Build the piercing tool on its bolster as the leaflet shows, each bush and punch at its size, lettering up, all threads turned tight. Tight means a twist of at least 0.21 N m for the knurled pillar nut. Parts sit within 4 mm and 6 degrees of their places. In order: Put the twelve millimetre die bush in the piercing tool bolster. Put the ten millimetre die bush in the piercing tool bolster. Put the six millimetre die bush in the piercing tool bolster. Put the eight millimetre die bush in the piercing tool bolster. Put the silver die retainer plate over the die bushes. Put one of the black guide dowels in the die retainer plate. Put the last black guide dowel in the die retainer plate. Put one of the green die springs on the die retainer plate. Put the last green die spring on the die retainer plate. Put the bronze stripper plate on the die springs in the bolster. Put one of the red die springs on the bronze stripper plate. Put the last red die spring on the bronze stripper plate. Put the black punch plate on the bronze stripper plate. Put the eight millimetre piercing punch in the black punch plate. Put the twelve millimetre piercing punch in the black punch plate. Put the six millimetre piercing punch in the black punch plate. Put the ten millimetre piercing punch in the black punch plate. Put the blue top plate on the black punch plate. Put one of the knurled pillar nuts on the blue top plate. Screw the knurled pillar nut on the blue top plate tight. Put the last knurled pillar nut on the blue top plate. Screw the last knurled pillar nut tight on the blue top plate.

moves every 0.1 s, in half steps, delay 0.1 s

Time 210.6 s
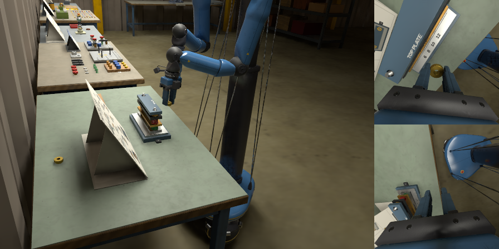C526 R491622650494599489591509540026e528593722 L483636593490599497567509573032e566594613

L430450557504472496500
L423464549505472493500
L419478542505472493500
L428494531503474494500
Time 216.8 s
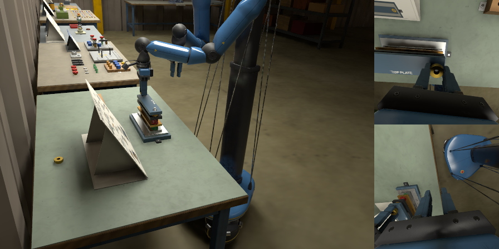C526 R491622650494599489591509540026e528593722 L453633609500600500473500596036e533580614

L500500500
hold
L500500500500478500500
L500500500500436500500
L500500500500406500500
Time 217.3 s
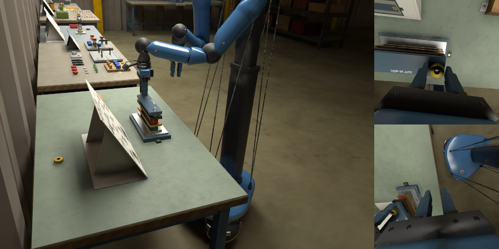C526 R491622650494599489591509540026e528593722 L454633609500600500466500594042e533580614

L500498500500396500500
L500498500500392500500
L500500500500392500500
L500500500500392500500
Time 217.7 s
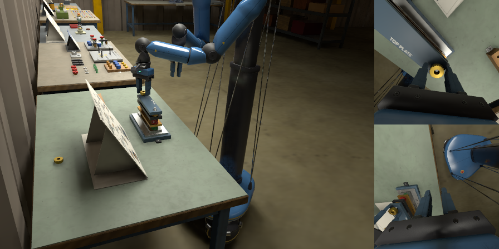C526 R491622650494599489591509540026e528593722 L453633609500600500410500544042e533580614

L500498500500392500500
L500498500500392500500
L500500500500392500500
L500500500500390500500
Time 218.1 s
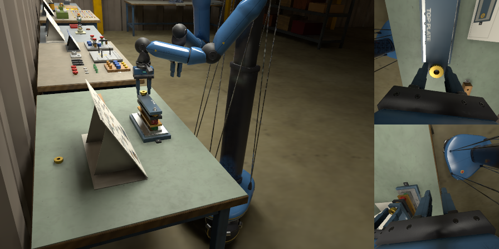C526 R491622650494599489591509540026e528593722 L453633609500600500407500464042e533580614

L501500501500390500500
L501500501500392500500
L500500500500392500500
L500500500500392500500
